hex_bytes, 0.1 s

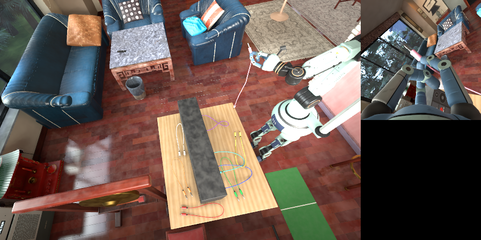R 359 635 798, -66 -2 75, 11 99 12, 12, tips 0 28 99, 6 4 146, -7 4 146. Base. Camera 1254, -8 86 51, 100 9 0

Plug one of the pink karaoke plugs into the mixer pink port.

7B28308787DA8297D6DFA800800800800800800800800800800800800
